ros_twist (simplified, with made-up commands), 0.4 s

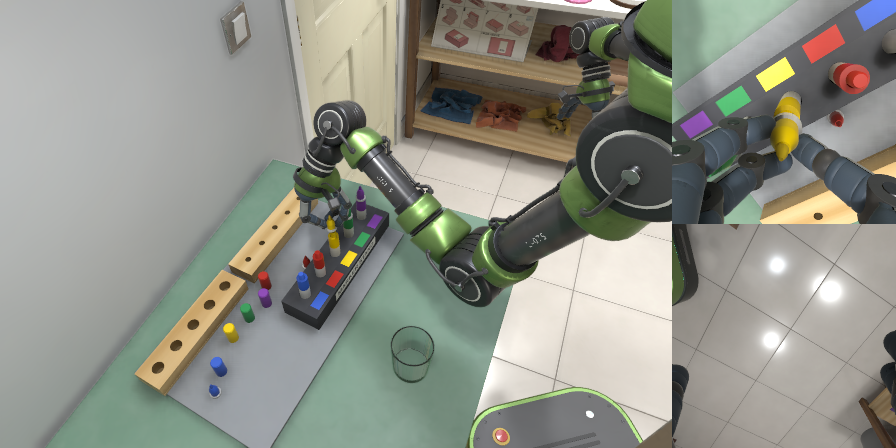R 660 -186 82, 0 0 -100, 100 0 0, 126, tips 0 -75 146, 12 74 147, -12 74 147. L 465 507 162, -4 -11 -99, -17 98 -10, 3, tips 0 13 144, 12 -14 147, -12 -1 144. Base. Camera -204 572 935, 64 -8 -76, -20 -98 -8

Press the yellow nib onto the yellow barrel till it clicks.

right_twist: {linear: {x: 0.000, y: 0.000, z: 0.000}, angular: {x: 0.00, y: 0.00, z: 0.00}}
right_gripper: {position: 0.126}
right_thumb: {thumb_x: 0.000, thumb_y: 0.000, thumb_z: 0.000}
right_index: {index_x: 0.000, index_y: 0.000, index_z: 0.000}
right_middle: {middle_x: 0.000, middle_y: 0.000, middle_z: 0.000}
left_twist: {linear: {x: 0.004, y: -0.005, z: -0.019}, angular: {x: 0.06, y: -0.02, z: 0.00}}
left_gripper: {position: 0.000}
left_thumb: {thumb_x: 0.000, thumb_y: 0.000, thumb_z: 0.000}
left_index: {index_x: 0.000, index_y: 0.000, index_z: 0.000}
left_middle: {middle_x: 0.000, middle_y: 0.000, middle_z: 0.000}
cmd_vel: {linear: {x: 0.000, y: 0.000}, angular: {z: 0.000}}
